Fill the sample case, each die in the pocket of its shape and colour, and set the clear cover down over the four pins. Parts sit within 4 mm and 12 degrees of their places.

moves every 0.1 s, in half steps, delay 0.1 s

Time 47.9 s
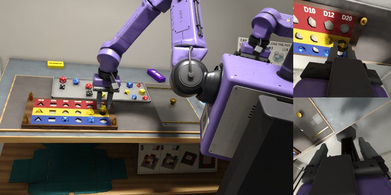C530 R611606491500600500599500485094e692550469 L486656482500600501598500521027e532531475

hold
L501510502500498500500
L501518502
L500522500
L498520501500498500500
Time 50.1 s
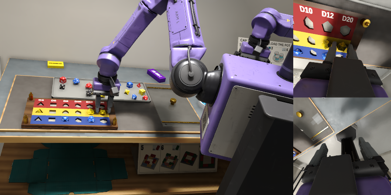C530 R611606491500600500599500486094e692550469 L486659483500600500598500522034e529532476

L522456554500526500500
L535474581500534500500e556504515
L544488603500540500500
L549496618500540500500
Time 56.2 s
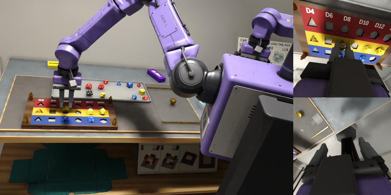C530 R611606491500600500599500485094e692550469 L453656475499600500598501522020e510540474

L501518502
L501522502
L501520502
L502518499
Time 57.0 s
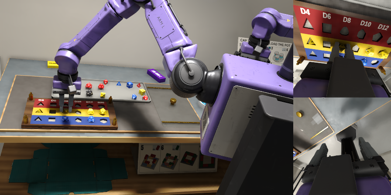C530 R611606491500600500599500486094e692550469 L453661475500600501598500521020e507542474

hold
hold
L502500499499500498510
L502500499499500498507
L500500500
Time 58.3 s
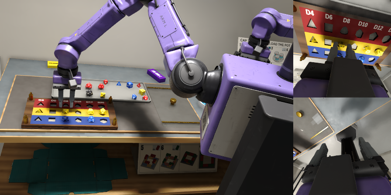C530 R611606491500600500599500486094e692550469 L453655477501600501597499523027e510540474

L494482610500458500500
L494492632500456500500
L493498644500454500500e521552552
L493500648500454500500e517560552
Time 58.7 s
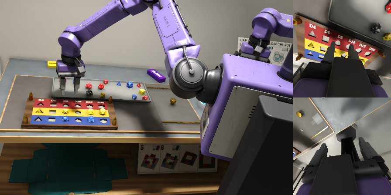C530 R611606491500600500599500486094e692550469 L452652494500600500590500544040e515543480

L496500649500454500500e508566547
L496500649500452500500e499568538
L495506643502452499500e492574533
L495512630502454499500
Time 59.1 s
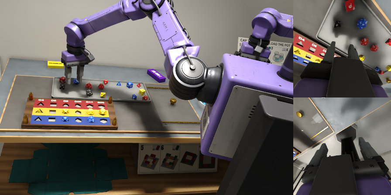C530 R612606491500600500599500485094e692550469 L451651517500600499576500565040e517553488

L495520603503460501500
L496524573503468501500
L498518541
L499510521
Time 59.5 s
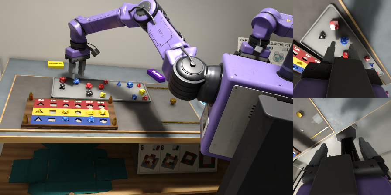C530 R611606491500600500599500486094e692550469 L450655533500600500561500580040e515564491

L499502507500496500500
L501500502500498500500
L500500500
hold
L500502500
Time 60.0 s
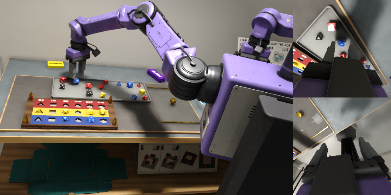C530 R611606491500600500599500486094e692550469 L450655535500600500558500581040e514567492

L500510500
L499522498
L498530501
L498534501
L500530500
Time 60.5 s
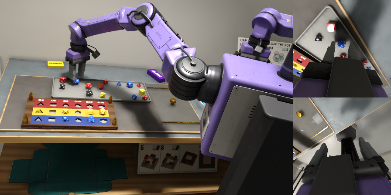C530 R611606491500600500599500486094e692550469 L450658535500600500558500581040e513568492

L499522498
L500512500
hold
hold
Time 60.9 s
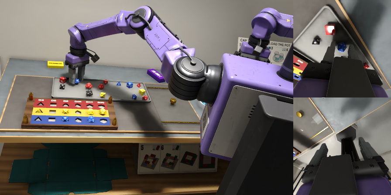C530 R611606491500600500599500486094e692550469 L450662535500600500558500581040e512571492

L500500500500500500483
hold
hold
hold
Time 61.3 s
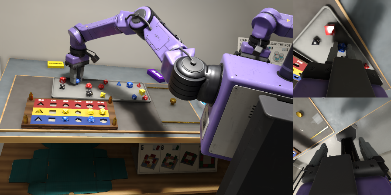C530 R611606491500600500599500485094e692550469 L450662535500600500558500581027e512571492

L502500499
L502500499500500500495
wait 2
L500488500
L500474500
L502450495500502500500
L509432487500506500500
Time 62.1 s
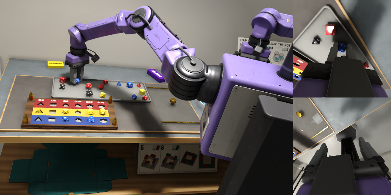C530 R611606491500600500599500486094e692550469 L450661535500600500558500581027e512570492

L521432465500514500500e539430494
L534442443500522500500e549420491
L549464418500528500500
L560480401500532500500
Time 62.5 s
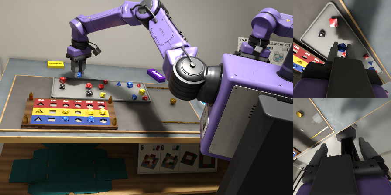C530 R611606491500600500599500486094e692550469 L452651531500600501563499578027e517560491

L568494389498534501500
L569498383498534501500
L571500382497536499500e548430467
L573500381497536499500e542434464
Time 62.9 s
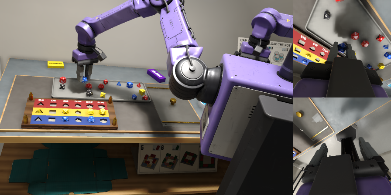C530 R611606491500600500599500486094e692550469 L462649515500600501576500565027e526547487

L573502381497534499500e539438461
L571502382499534498500e532440455
L571502382500534500500
L572502384500534500500
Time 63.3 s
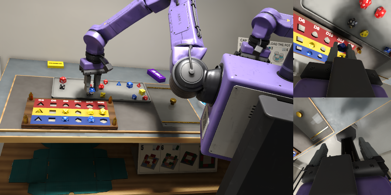C530 R611606491500600500599500485094e692550469 L473649497500600501587500550027e532536481

L569500388498534501500
L566504394497534499500
L555516413497532499500
L543530434497526499500
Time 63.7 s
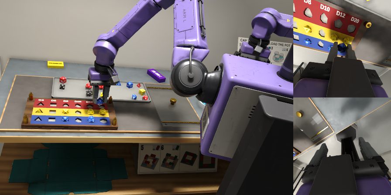C530 R611606491500600500599500486094e692550469 L484649479499600501594500533027e535528472

L524538459499518498500
L512538479
L505526493500504500500
hold
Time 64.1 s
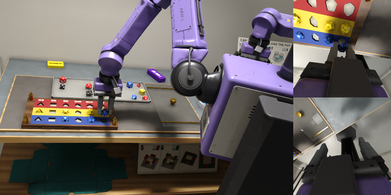C530 R611606491500600500599500485094e692550469 L489654471500600501598499522027e529526468

L502504499
hold
hold
hold
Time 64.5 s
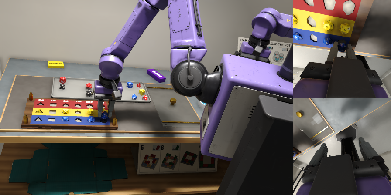C530 R612606491500600500599500485094e692550469 L489656470500600500598500521027e527526468

L498510501
L498518501
L501522502
L500520500
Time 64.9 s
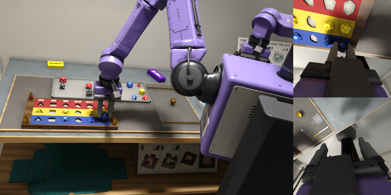C530 R611606491500600500599500486094e692550469 L489657470500600500598500521027e526527468

L500516500
L500514500
L500512500
L500510500
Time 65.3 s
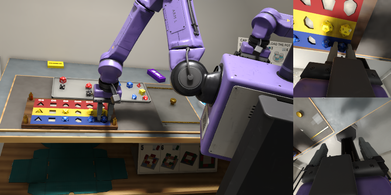C530 R611606491500600500599500486094e692550469 L489660470500600500598500521027e523528468

hold
hold
hold
L500500500500500500510
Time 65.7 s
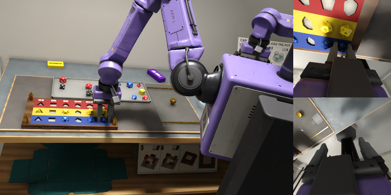C530 R611606491500600500599500485094e692550469 L489661470500600500598500521027e521529468

L500500500500500500507e504502509
Le504502509
hold
L500498500
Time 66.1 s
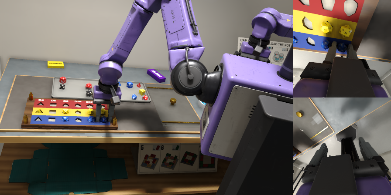C530 R611606491500600500599500485094e692550469 L489661470500600500598500521034e522529469

L500488500
L501476502500498500500
L504456507
L507446519500494500500
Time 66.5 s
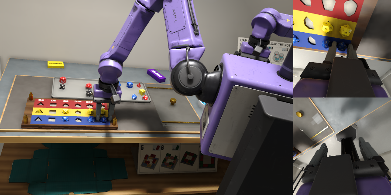C530 R611606491500600500599500486094e692550469 L489659471500600500598500522034e523528469

L511450546500490500500
L518466573500484500500
L526482603500480500500
L532494624500478500500e572532547
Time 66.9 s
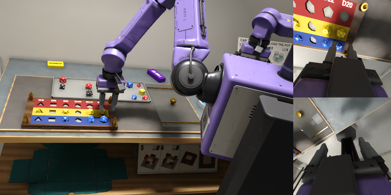C530 R612606491500600500599500485094e692550469 L491652478500600501596500527034e534526471

L535498634500478500500e569540549
L538500640499478498500e564544549
L540500641501478497500e553544543
L539500642502478499500e545546540
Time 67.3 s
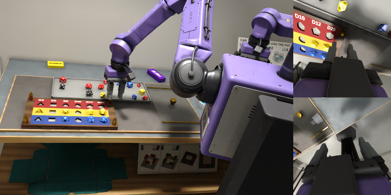C530 R611606491500600500599500486094e692550469 L496652499500600500592500539034e546532478

L539500642502478499500e536546538
L537500642502478499500e532550538
L539500642502478499500
L538500640502476499500
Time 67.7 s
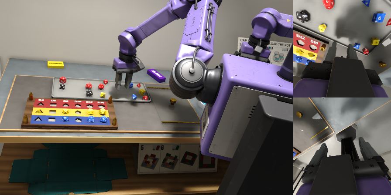C530 R611606491500600500599500486094e692550469 L502652521500600500587500550034e553539485

L535504634502476499500
L532510623502478499500
L524520598502480499500
L517524570502484499500
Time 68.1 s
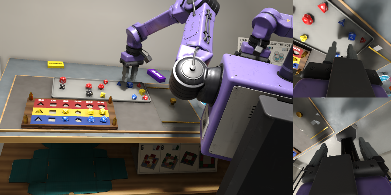C530 R611606491500600500599500486094e692550469 L508653542500600500580500560034e554548491

L509520540e500534518
Le504520509
hold
L501500502501500502500
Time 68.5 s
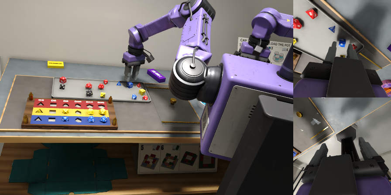C530 R611606491500600500599500485094e692550469 L509656549501600500576499564034e554554494

hold
hold
L500510500
L500520500
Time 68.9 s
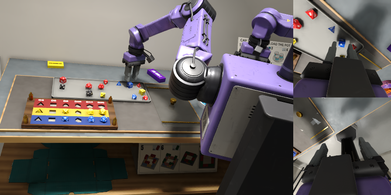C530 R611606491500600500599500486094e692550469 L509656549500600500576500564034e554555494

L500530500
L500534500
L500530500
L499524498
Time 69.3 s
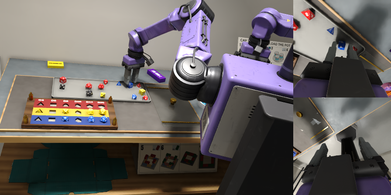C530 R611606491500600500599500486094e692550469 L509660549500600500577500564034e554557495

hold
hold
L500502500
L500500500500500500483
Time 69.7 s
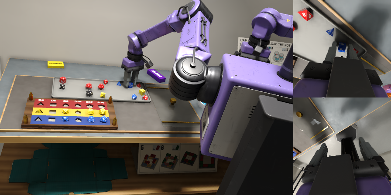C530 R611606491500600500599500486094e692550469 L509662549500600500577500564034e553559496

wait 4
L500500500500500500495
hold
hold
L500488500
L499474498
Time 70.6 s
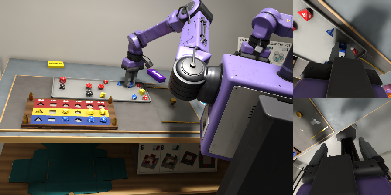C530 R611606491500600500599500486094e692550469 L509662549500600500577500564020e553559496

L497450495500502500500
L491432487
L477432467500506500500
L460442446500510500500
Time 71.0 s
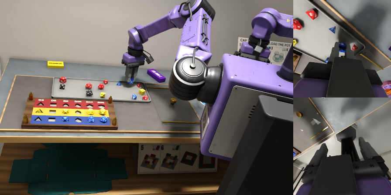C530 R611606491500600500599500486094e692550469 L509655548500600501577500564020e553555494

L443464421500514500500e486454476
L431482405500516500500
L424494395498516501500
L420498392498516501500
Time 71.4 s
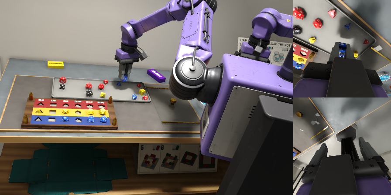C530 R611606491500600500599500486094e692550469 L500649536500600501581499558020e552547490

L419500390498516501500e453468481
L418500389500516500500e447472479
L419502386498516501500
L420500388498516501500
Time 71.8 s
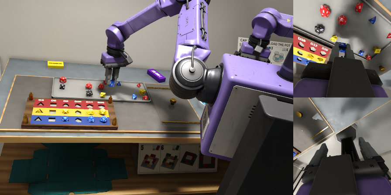C530 R611606491500600500599500485094e692550469 L487649519500600501586500550020e544541487

L420500388498516501500
L420500388500516500500
L420500388500516500500e430486472
L419502390500516500500
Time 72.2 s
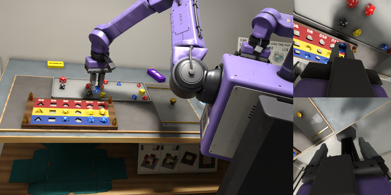C530 R611606491500600500599500486094e692550469 L474649501500600501590500543020e534537482

L418502389498516501500
L418500389498516501500
L418500389498516501500
L421500390498516501500
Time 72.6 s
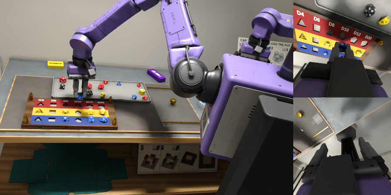C530 R611606491500600500599500485094e692550469 L461649484500600501594500534020e522536477

L423500393500516500500e431506460
L427504398500514500500
L439516417500514500500
L454530438498512501500
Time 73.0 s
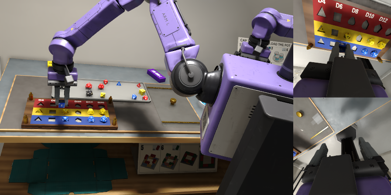C530 R611606491500600500599500486094e692550469 L449649467501600501596499526020e510536470

L472538462
L486536480
L496524493
hold
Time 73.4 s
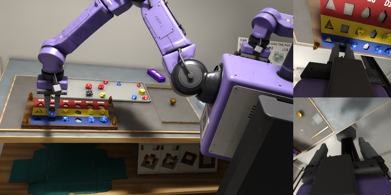C530 R611606491500600500599500486094e692550469 L444655461501600500598500522020e503540467

L502504499
hold
hold
L500510500
L500518500
